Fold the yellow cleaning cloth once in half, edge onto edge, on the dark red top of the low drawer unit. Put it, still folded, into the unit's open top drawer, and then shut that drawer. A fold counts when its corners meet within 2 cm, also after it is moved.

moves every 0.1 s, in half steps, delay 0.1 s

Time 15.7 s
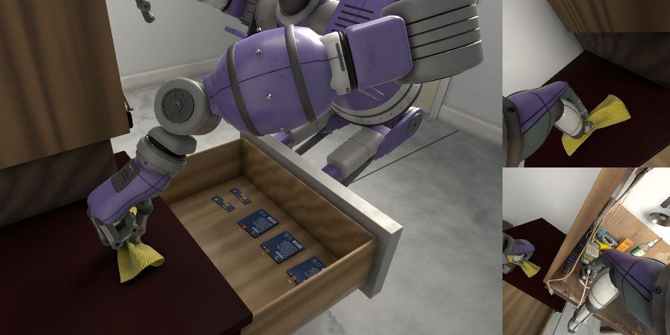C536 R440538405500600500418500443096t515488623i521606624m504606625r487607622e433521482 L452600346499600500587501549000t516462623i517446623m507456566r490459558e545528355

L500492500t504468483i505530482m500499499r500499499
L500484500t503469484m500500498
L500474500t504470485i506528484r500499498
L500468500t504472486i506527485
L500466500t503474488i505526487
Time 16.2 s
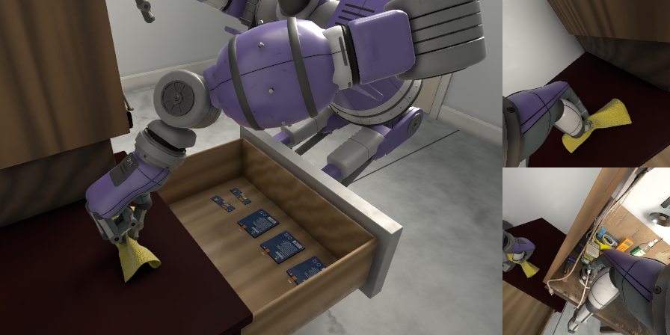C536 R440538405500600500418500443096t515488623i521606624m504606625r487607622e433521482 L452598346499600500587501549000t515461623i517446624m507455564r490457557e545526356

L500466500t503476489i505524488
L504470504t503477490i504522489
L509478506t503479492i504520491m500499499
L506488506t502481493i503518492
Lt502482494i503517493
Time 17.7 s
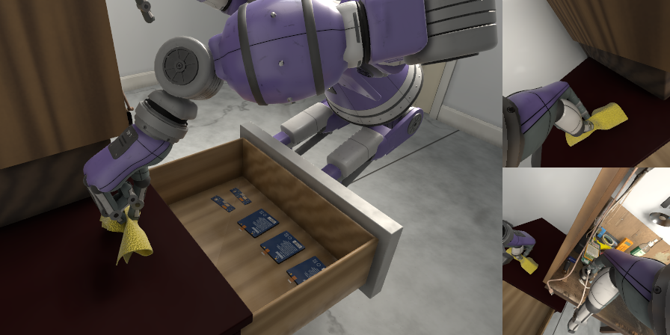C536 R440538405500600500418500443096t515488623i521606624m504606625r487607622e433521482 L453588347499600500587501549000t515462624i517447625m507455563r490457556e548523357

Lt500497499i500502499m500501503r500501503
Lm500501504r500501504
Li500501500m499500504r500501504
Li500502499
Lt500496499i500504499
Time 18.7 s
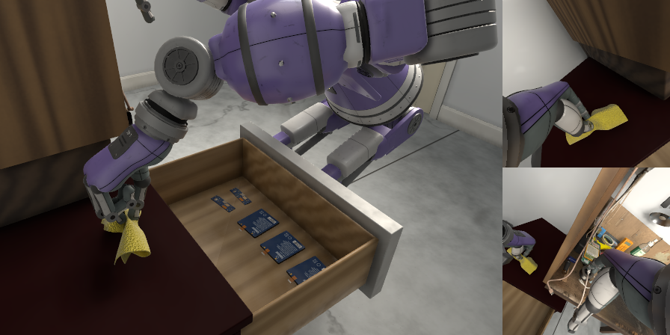C536 R440538405500600500418500443096t515488623i521606624m504606625r487607622e433521482 L453588347499600500587501549000t515462624i516446625m506456569r490459562e548523357

L504500501r500500501
L516498510
L531496522499498501500
L551496539499494501500
L567496552500492500500
L578496558500492500500
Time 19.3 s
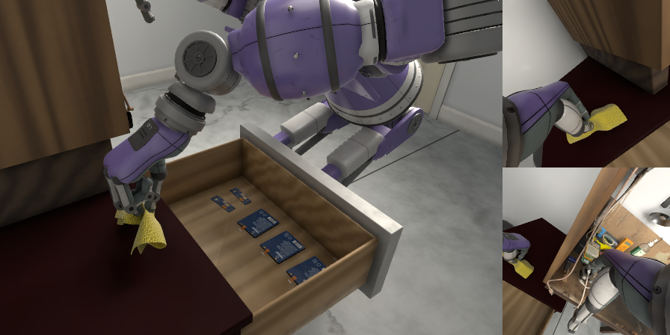C536 R440538405500600500418500443096t515488623i521606624m504606625r487607622e433521482 L459588351499600499586502551000t515462624i516446625m506456570r490459563e555523357

L580504559500494500500e568522497
L574526556500494500500
L562550548500494500500
L540574531501496499500
L518594515501498499500
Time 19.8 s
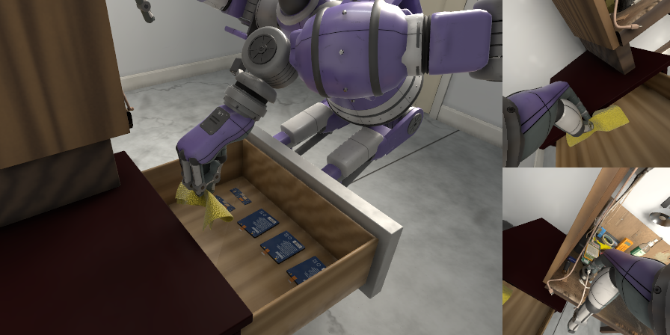C536 R440538405500600500418500443096t515488623i521606624m504606625r487607622e433521482 L479593367497600498582503556000t515462624i516446625m506456570r490459563e571529356

L503602503
L497602497
L496604496
L497596497
L503580503
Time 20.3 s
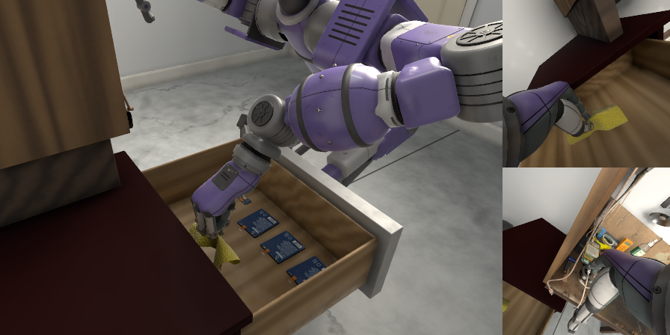C536 R440538405500600500418500443096t515488623i521606624m504606625r487607622e433521482 L481620368498600499582502557000t515462624i516446625m506456570r490459563e563538352

L510562507
L514550511
L516540510
L511532506
L507524504
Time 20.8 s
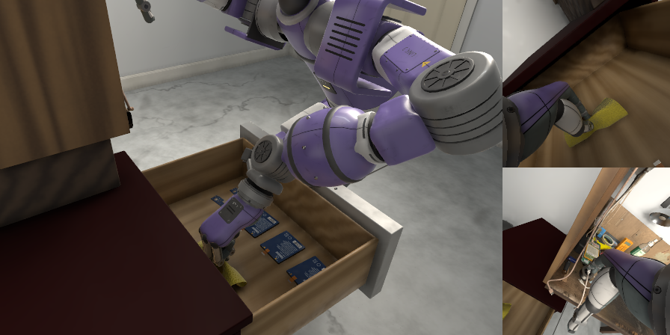C536 R440538405500600500418500443096t515488623i521606624m504606625r487607622e433521482 L483637370498600499582502557000t515462624i516446625m506456570r490459563e558547351

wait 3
Lr500500499
hold
Lt500505501i499494501m500500501r500501501
Lt500519501i499480501m500500502r500501503
Lt500526500i498473500m500500502r500501504
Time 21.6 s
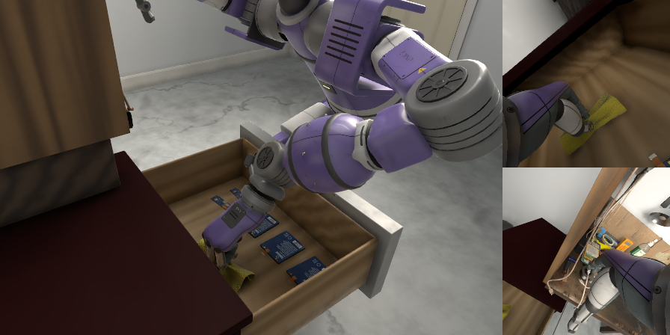C536 R440538405500600500418500443096t515488623i521606624m504606625r487607622e433521482 L484640370498600498582503557000t515462624i516445625m506456571r490459562e557549351

L501504499t500525499i499474499m500500502
Lt501519498i500482498m500500502
Lt501514499i500493499
Lt501510499i500501500
Lt500505500i500504501
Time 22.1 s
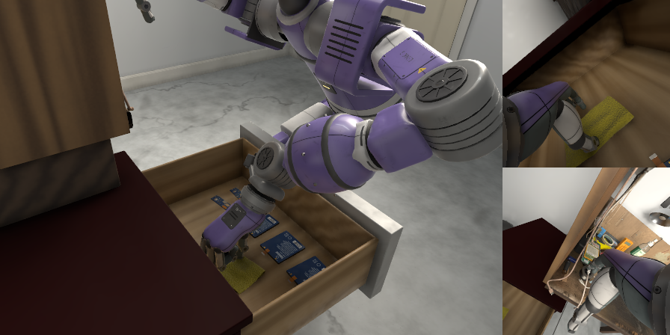C536 R440538405500600500418500443096t515488623i521606624m504606625r487607622e433521482 L484640370498600499582503557042t515492623i515413624m506456574r490460566e557549351

hold
L500500500t500500501
L500498500t500498501
L501492501t500497501
L503480500t500496501
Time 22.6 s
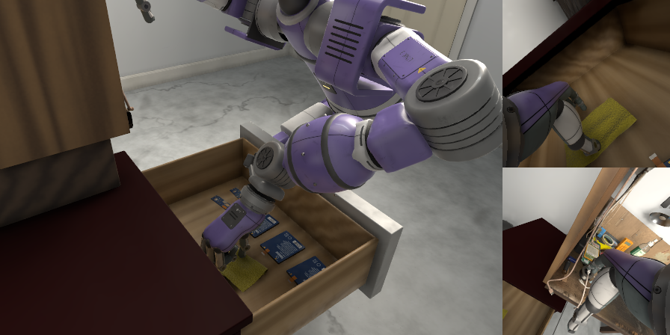C536 R440538405500600500418500443096t515488623i521606624m504606625r487607622e433521482 L484640370498600499582502557044t515496624i515417625m506456574r490460566e557549351

L503468500t500496500
L506458506t500496500
L511452508
L513456510
L513468510
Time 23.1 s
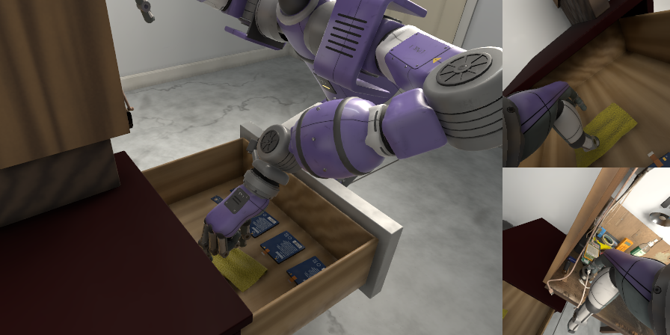C536 R440538405500600500418500443096t515488623i521606624m504606625r487607622e433521482 L486631371498600498582503557038t515490624i515417625m506456574r490460566e562544351

L507484507
L503496500
hold
L500500500
L501498499t500498500i500503500
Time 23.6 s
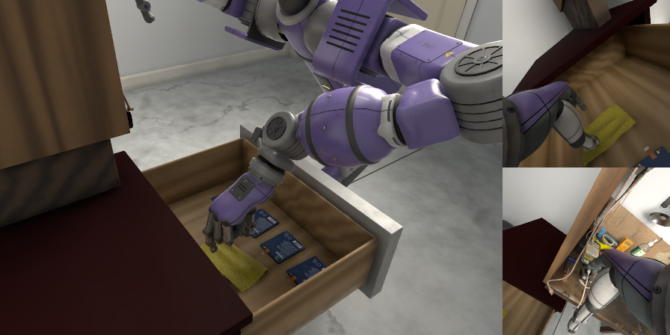C536 R440538405500600500418500443096t515488623i521606624m504606625r487607622e433521482 L488626373498600499582503557038t515490624i515417625m506456574r490460566e566543352

L510490496500506500500t500492500i500509500
L521480490500512500500t500489500i500512500
L538466481500520497500t500489500i500512500
L552454476500526497500t500490500i500512500
L556448477501532499500t500491500i500505500
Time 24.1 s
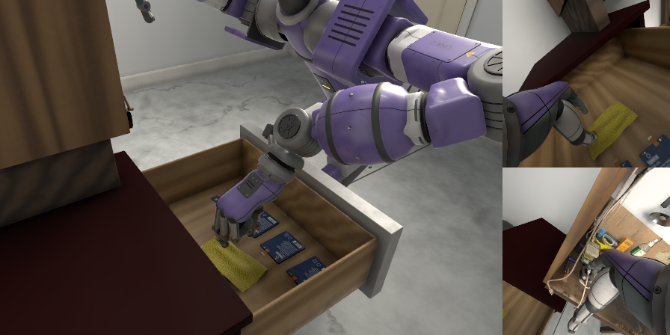C536 R440538405500600500418500443096t515488623i521606624m504606625r487607622e433521482 L492622370499600498587502550022t515479624i515429626m506456574r490460566e578544354

L555450478501534499500t500495500i500506500e616626570
L561450478501536499500t500496500e585612573
L571452483500536497500t500498499i500504499
L578456492499536496500t501490497i502510497m500500498r500499498
L586462501499536496500t500499500i500501500m500501500r500499500
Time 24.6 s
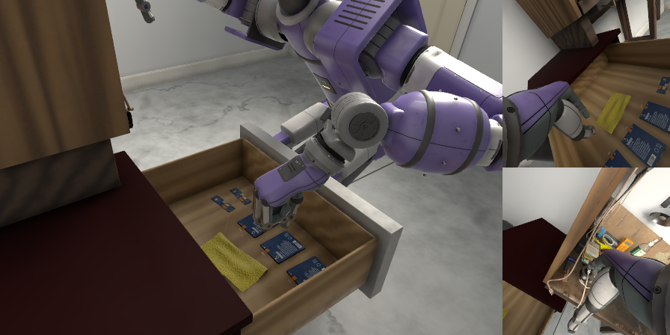C536 R440538405500600500418500443096t515488623i521606624m504606625r487607622e433521482 L509608365498600500598502521008t515470624i515438625m506456574r490460566e607572373

L591474516500534497500t500496499i500505499m500500499r500500499
L599484531500532497500t500492498i501508497m500500497r500500497
L599492539499530496500t500502501i500496501m500500501r500500501
L599496545500528494500i499492502m500500502r500500502
L598498546501528496500
